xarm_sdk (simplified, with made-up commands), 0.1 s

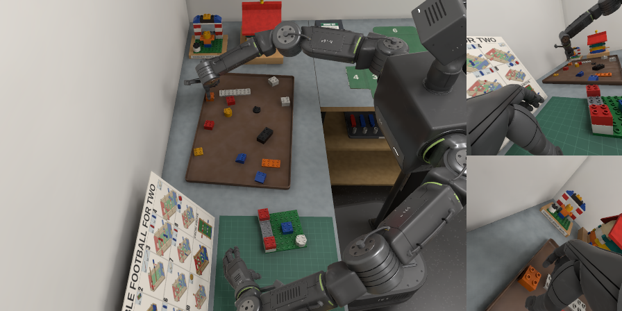R 607 -492 58, 0 0 -100, -12 -99 0, 33, tips 13 8 104, 13 70 105, 5 36 62, -8 34 55, -18 33 50. L 577 228 66, -28 -51 -81, -56 78 -30, 81, tips 13 10 103, 18 -89 104, 3 -90 105, -11 -90 102, -24 -88 86. Base. Camera 626 634 1093, -5 -61 -79, -99 14 -5
right.set_servo_cartesian([606.7, -491.9, 58.2, 179.8, 0.0, -6.9])
right.set_gripper_position(348)
right.move_thumb(12.8, 7.8, 104.2)
right.move_index(13.0, 70.4, 105.3)
right.move_middle(5.3, 36.4, 62.2)
right.move_ring(-8.0, 33.9, 55.1)
right.move_little(-18.0, 32.6, 50.2)
left.set_servo_cartesian([576.7, 228.2, 66.1, -160.0, -30.1, -154.7])
left.set_gripper_position(850)
left.move_thumb(12.6, 10.4, 103.3)
left.move_index(17.7, -89.1, 104.2)
left.move_middle(3.3, -89.5, 105.2)
left.move_ring(-10.5, -90.1, 102.1)
left.move_little(-23.6, -87.9, 85.7)
base.move(0.0, 0.0, 0.0)

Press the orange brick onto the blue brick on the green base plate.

right.set_servo_cartesian([606.3, -497.9, 50.2, 179.8, 0.0, -6.9])
right.set_gripper_position(278)
right.move_thumb(12.8, 13.8, 104.2)
right.move_index(13.0, 65.4, 105.3)
right.move_middle(5.3, 36.2, 61.7)
right.move_little(-17.6, 32.4, 49.8)
left.move_thumb(12.7, 10.4, 103.3)
left.move_index(17.7, -89.0, 104.3)
base.move(0.1, 0.0, 0.0)
